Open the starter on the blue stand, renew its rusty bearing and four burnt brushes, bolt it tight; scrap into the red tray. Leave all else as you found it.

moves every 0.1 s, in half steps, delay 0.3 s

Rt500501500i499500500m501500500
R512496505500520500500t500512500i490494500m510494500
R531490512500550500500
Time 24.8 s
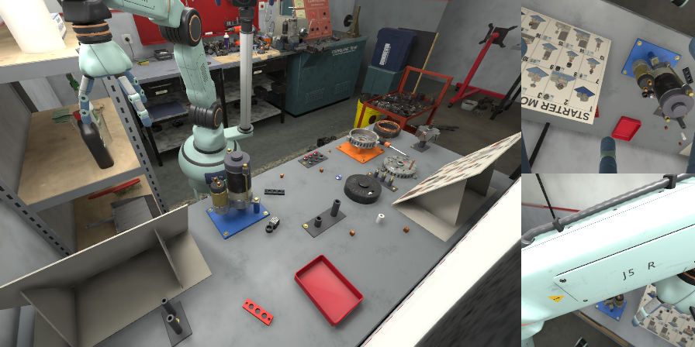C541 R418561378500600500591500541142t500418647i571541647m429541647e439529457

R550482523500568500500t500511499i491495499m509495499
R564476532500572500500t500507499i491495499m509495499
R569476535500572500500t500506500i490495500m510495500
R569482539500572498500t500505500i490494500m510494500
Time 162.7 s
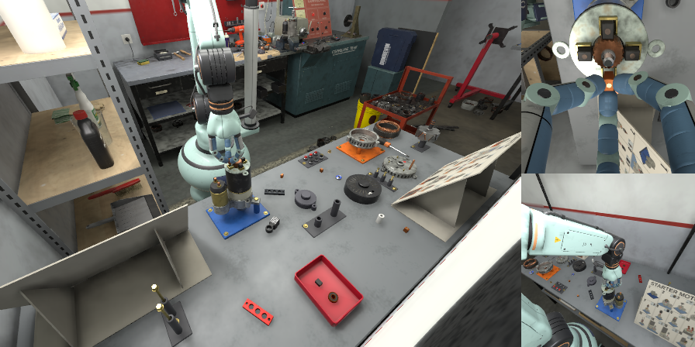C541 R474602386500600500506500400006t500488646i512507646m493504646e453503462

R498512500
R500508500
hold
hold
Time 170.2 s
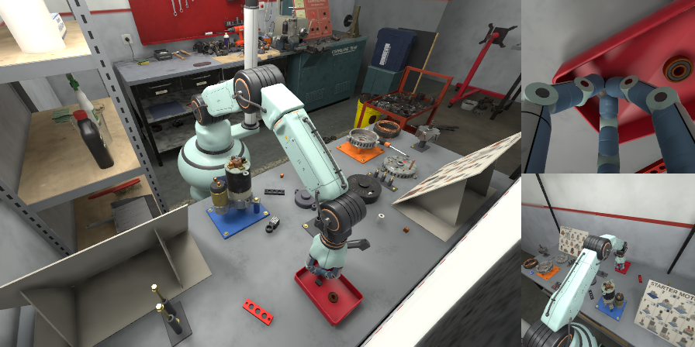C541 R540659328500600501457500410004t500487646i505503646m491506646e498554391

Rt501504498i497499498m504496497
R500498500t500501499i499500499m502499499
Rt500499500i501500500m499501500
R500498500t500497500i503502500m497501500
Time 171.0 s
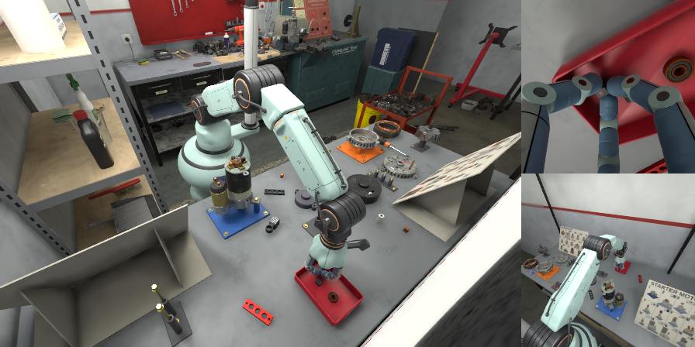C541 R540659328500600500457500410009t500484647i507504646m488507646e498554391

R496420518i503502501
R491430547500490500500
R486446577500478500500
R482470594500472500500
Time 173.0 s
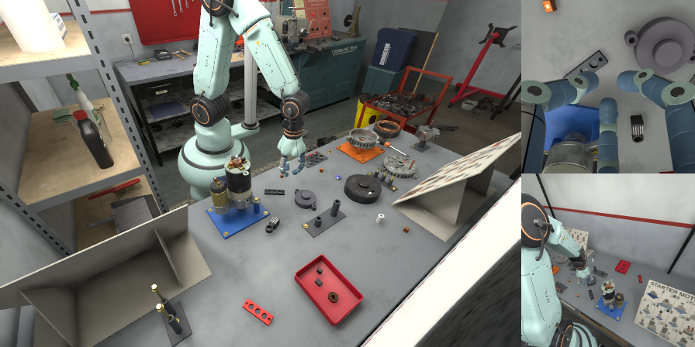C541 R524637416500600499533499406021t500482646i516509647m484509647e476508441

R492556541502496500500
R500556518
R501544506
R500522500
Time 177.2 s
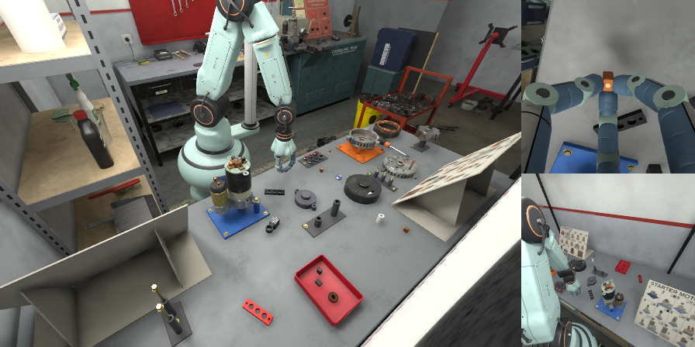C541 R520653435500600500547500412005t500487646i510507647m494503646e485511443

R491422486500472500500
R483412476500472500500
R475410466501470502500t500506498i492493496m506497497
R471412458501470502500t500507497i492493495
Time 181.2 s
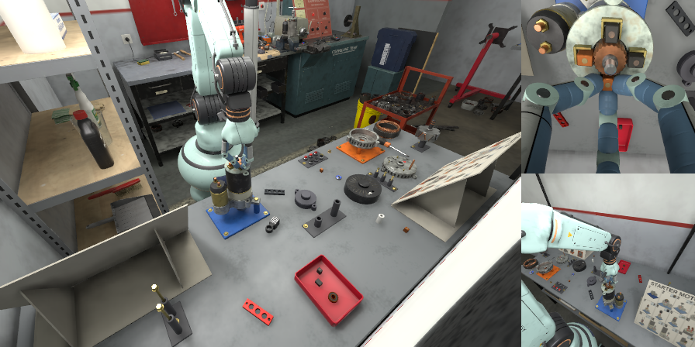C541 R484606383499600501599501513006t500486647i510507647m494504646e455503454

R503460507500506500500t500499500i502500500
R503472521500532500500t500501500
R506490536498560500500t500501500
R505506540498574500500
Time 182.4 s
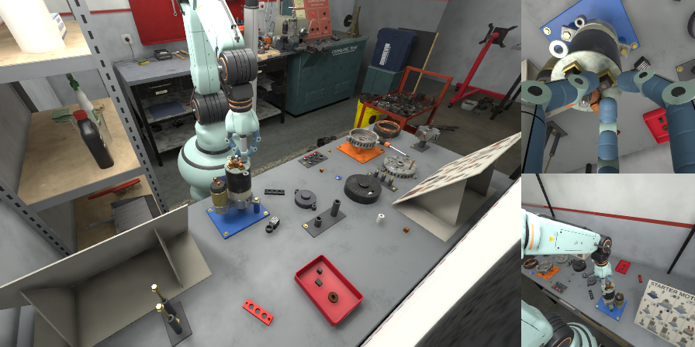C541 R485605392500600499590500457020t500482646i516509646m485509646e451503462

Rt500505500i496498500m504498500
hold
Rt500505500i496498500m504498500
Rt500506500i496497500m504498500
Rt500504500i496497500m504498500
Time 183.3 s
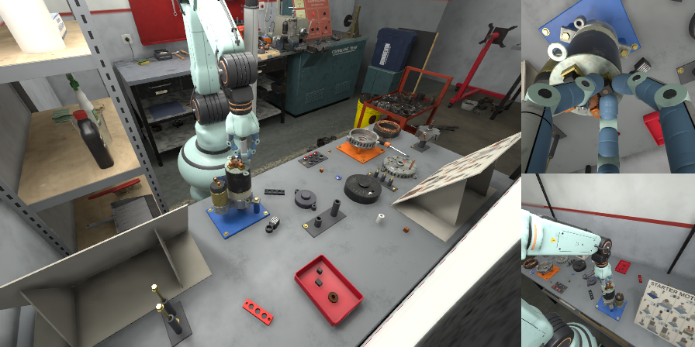C541 R485606392500600499590500457010t500487648i510506647m489507647e451503462

Rt500509497i495498496m509495496
hold
R500496500i495497497
R500492500m508494496
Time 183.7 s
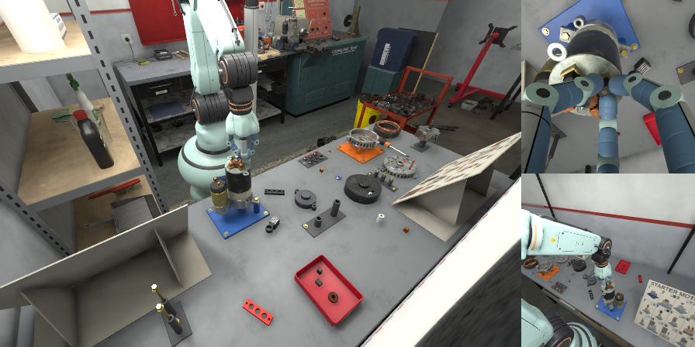C541 R485606392500600499590500457008t500487647i509505646m489507647e451503462

R500488500
R500484500
R500480500
R500478500
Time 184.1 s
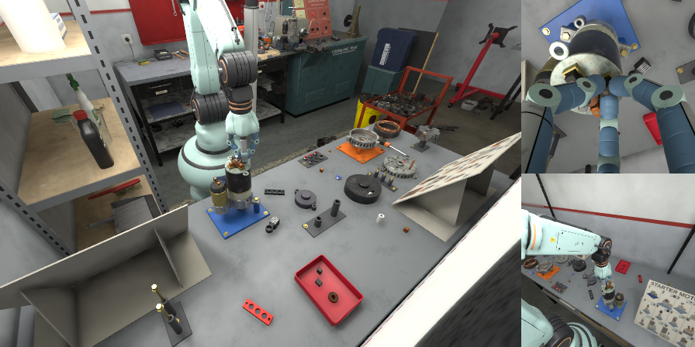C541 R485605392500600499590500457006t500488647i508505646m490507647e451503462

R500486500
hold
hold
R503480495
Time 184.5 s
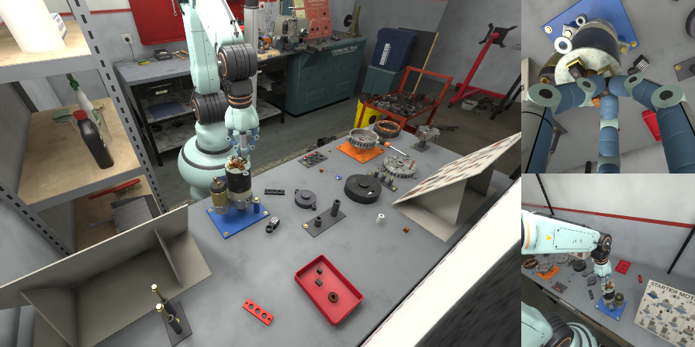C541 R485601392500600499590499457006t500488647i508505646m490507647e450503464

R510462484502500500500
R527464461
R545474437m507493495
R555486422
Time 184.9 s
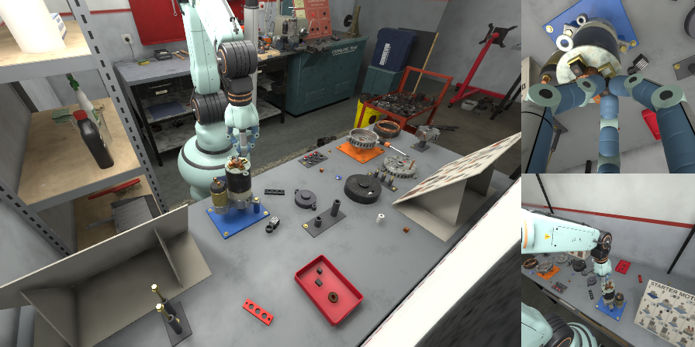C541 R486599392500600499590499457006t500488647i508505646m490507647e450503465

R558498417
R556516418t500507497i493497497m509492495
R553532420t500508497i492496496m510491494
R552546424
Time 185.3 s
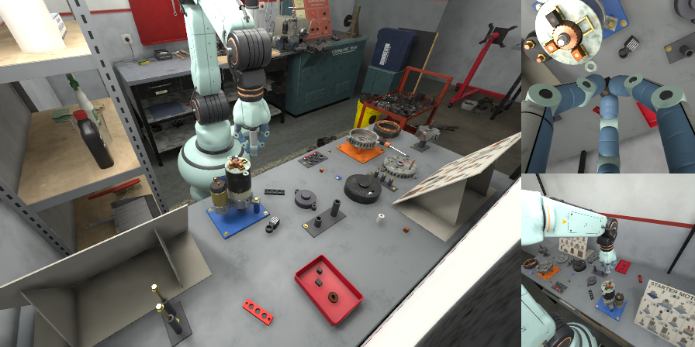C541 R494592380500600501590500457006t500488647i508505646m490507647e456503453

R552556428t500509496
R552560428
R549560429
R549560429
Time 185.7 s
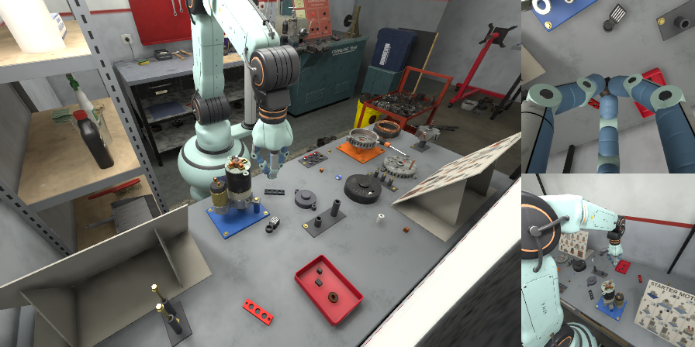C541 R506598362500600501590501457006t500488647i508505646m490507647e467508434

R550560427
R550560427
R549558429
R549560429
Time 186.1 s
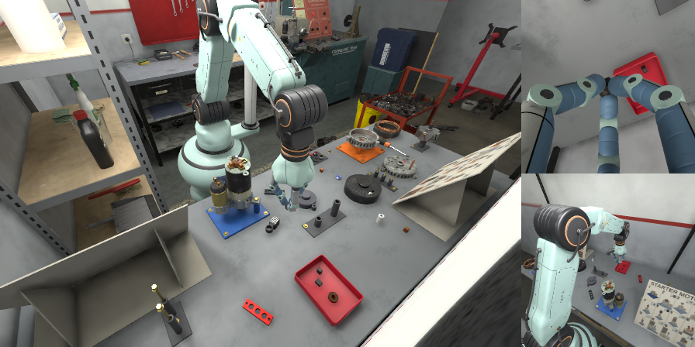C541 R517611346500600501591501457006t500488647i508505646m490507647e477518417

R549566431
R546572435
R540578442
R528588457
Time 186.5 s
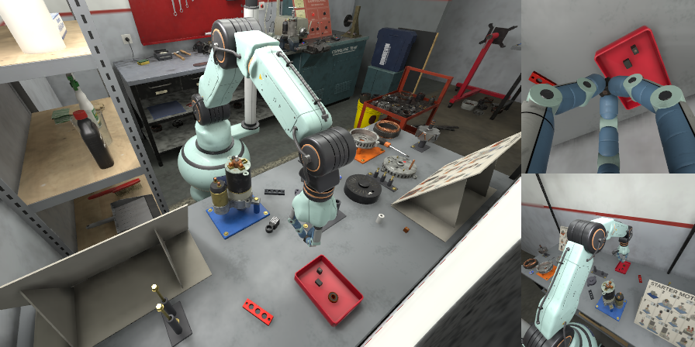C541 R528624331499600501591501457006t500488647i508505646m490507647e487534401

R518596473
R509586488
R503570497
R500548500498500500500
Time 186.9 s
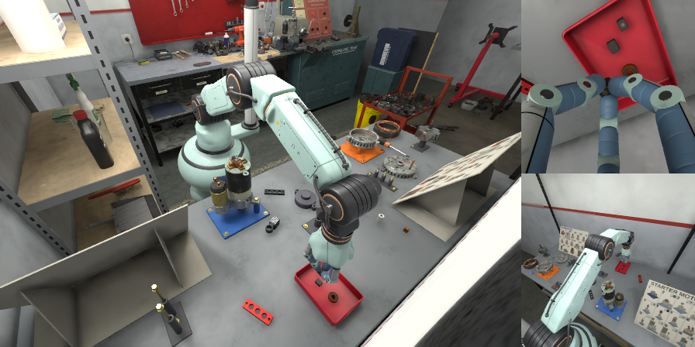C541 R536642318499600501590501457006t500488647i508505646m490507647e494553389

R500530500t499506497i496498498m507493496
R500514502t499506497
Rt499507497m508493495
R500500500t499507497i496498498m508492495
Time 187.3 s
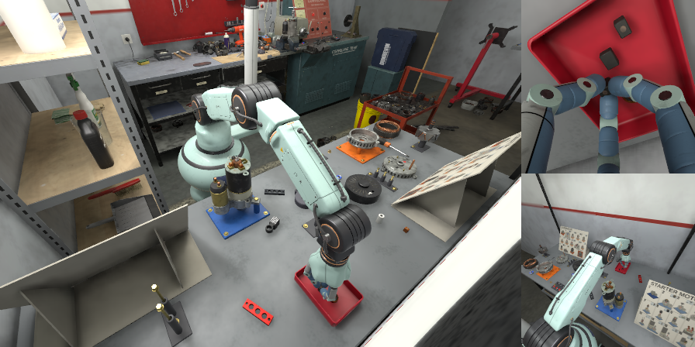C541 R537657317500600500590500457006t500488647i508505646m490507647e496562386

hold
Rt500505497i497498498m506494496
R500498500t500502499i499499499m502498499
Rt500499500i501501500m499501500
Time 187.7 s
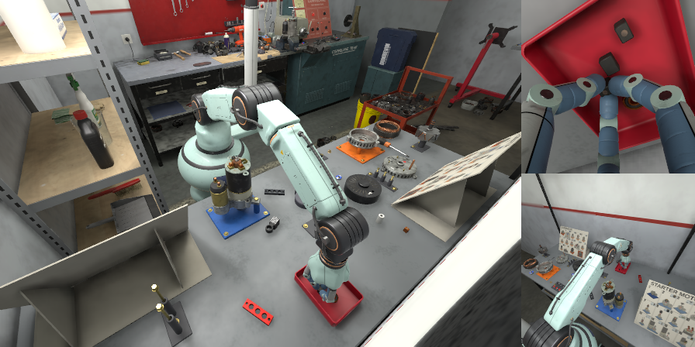C541 R537659317500600500590500457006t500488647i508505646m490507647e497563386

R500498500t500497500i503502500m497502500
R500494500t500495500i504503500m496502500
R500476500t500493499i507504500m494503499
R500454502t500496500m496501500
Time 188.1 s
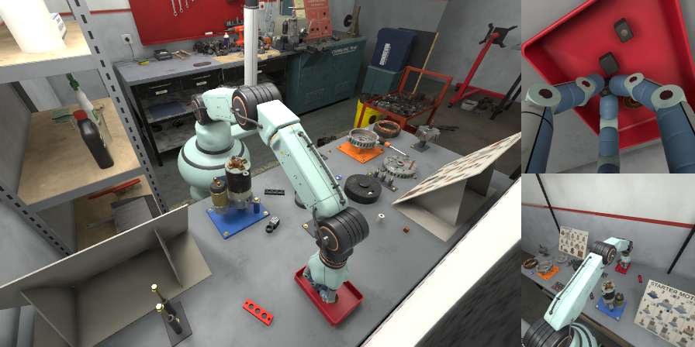C541 R537659317500600500590500457009t500487647i509505646m489508647e497563386

R501432506m498500500
R503422515
R510430543500496500500t500501500
R515446575500490500500
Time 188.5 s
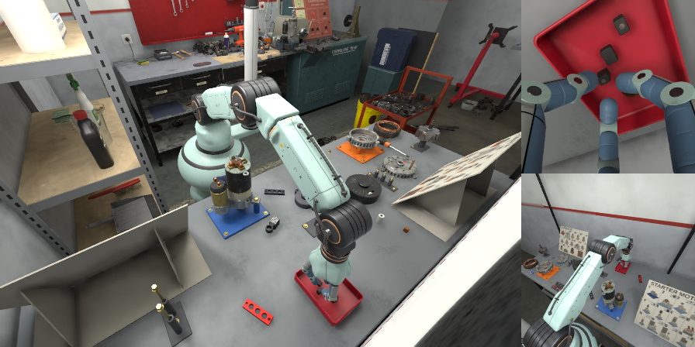C541 R537652317500600500590500457021t500481647i515509646m484510647e496560387

R519470595500488500500
R522488600502488500500
R524496602502488500500
R524498602502488500500
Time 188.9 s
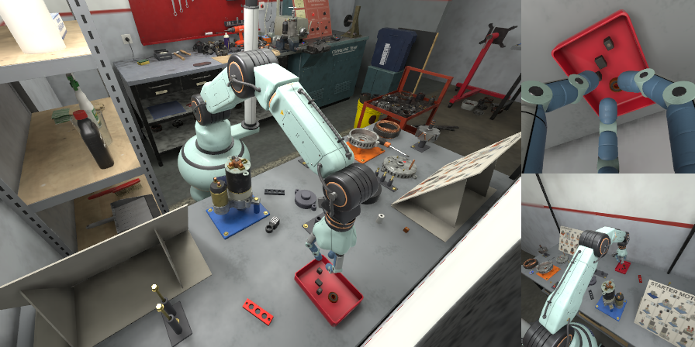C541 R540638329500600499592499462021t500482647i516509646m484509647e495546395

R522500601502490500500
R520500601502490500500
R521500603502488500500
R522500601500488500500
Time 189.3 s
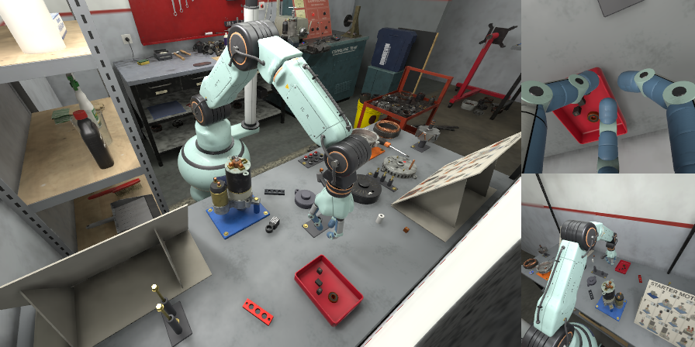C541 R545637351500600500595500470021t500482647i516510646m484509647e495533407

R522500600500488500500
R522500601502488500500
R524500602502488500500
R522500601502490500500
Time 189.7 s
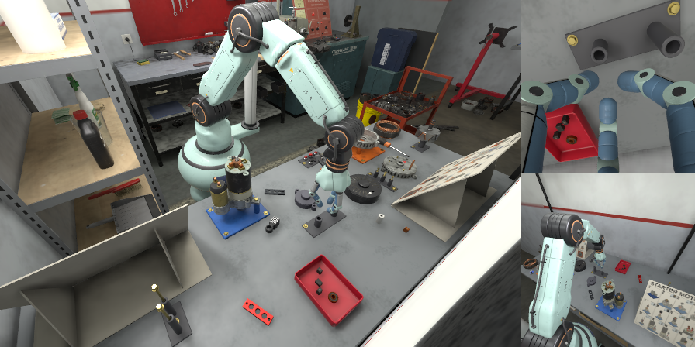C541 R550637374500600499598500478021t500482647i516510646m484509647e495525419

R522500601502490500500
R522498600502488500500
R522498601502488500500
R522500601500488498500
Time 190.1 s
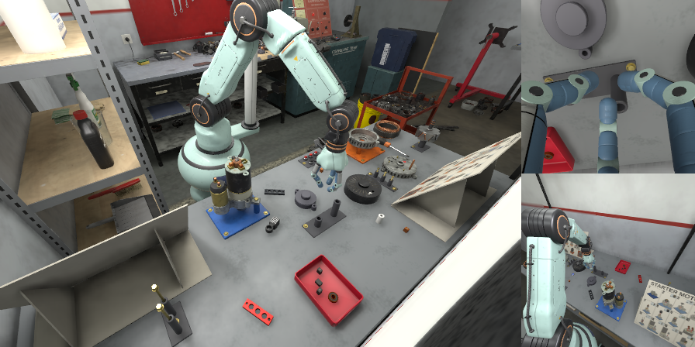C541 R555637396500600499599500487021t500482647i516510646m484509647e496521429

R524502602500488498500
R524502602502490500500
R522510600502490500500
R520522593502490500500
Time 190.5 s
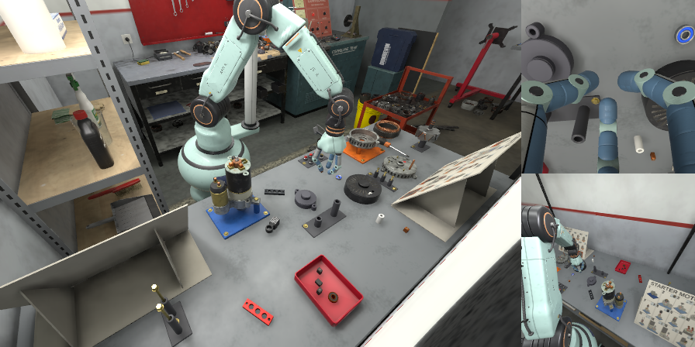C541 R560637419500600499600500496021t500482647i516510646m484509647e497518438

R514542571502492500500
R509556541
R504556517
R501542504
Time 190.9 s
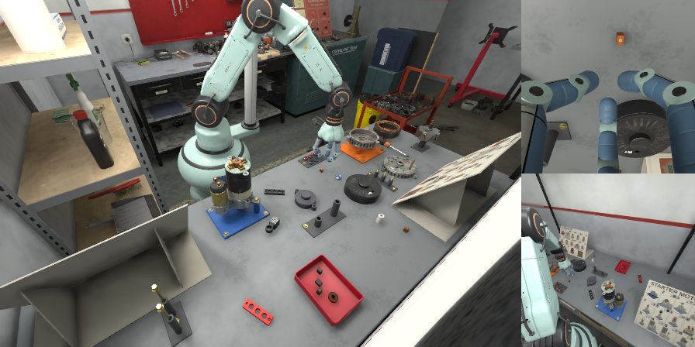C541 R564641439500600499600501504021t500482647i516510646m484509647e501519446

R498522500
R499506498
hold
R500500500
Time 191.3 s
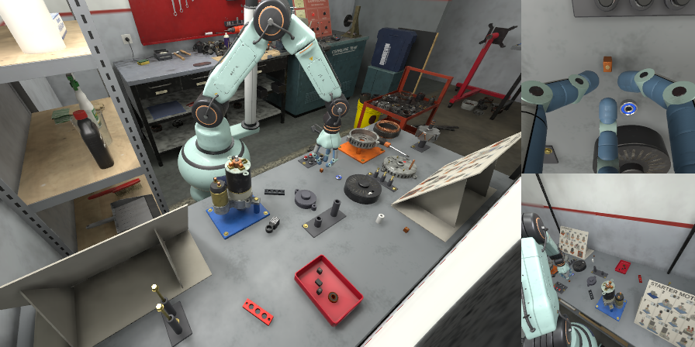C541 R565651443499600500600501504021t500482647i516510646m484509647e508523448

R500502500
R500514502500502498500
R500526502
R500532500
R500530500
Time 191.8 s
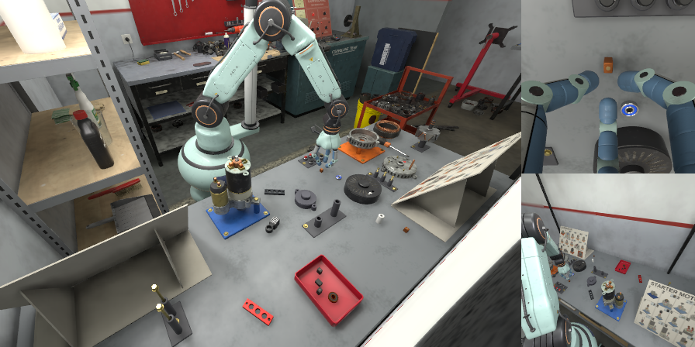C541 R565652443500600500600500504021t500482647i516510646m484509647e508524447

R500524500
R500516500
R500508500
hold
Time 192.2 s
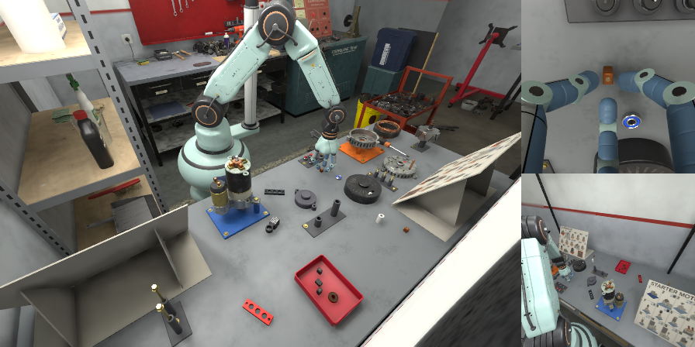C541 R565658443500600500600500503021t500482647i516510646m484509647e512527447

hold
Rt500506500i497498501m505497500
hold
Rt500506499i496498500
Rt500506500i495497500m505497500
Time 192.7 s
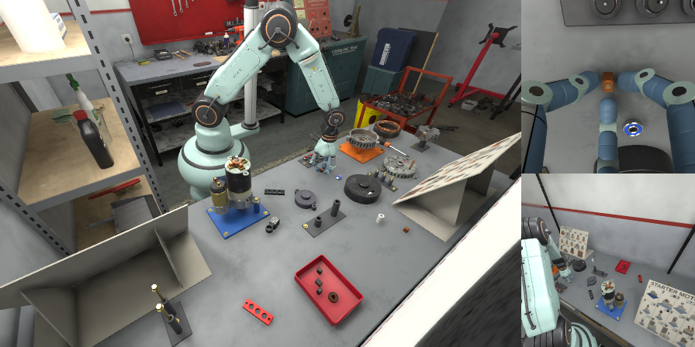C541 R565660443500600500600500503021t500482647i516510646m484509647e513528447

Rt500506500i495497500m505497500
Rt500500499i499499500m505497500
Rt500499499i500499499
Rt500506497i493495496m505497497
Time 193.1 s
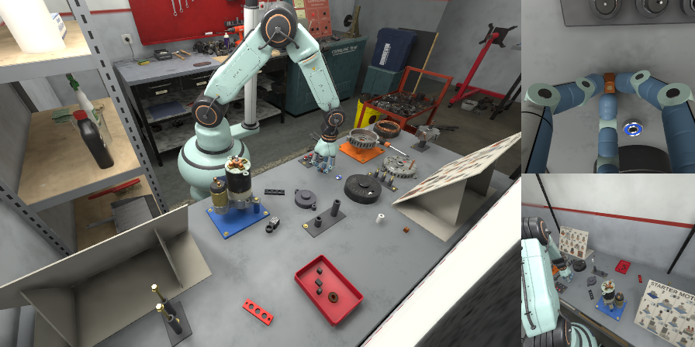C541 R565660443500600500600500504011t500488647i513508647m489507647e513528447

Rt500511496i488493494m507496495
Rt500509497i491494495m504498496
Rt500507497i492494496m504498497
R500496500i493493496m505497497
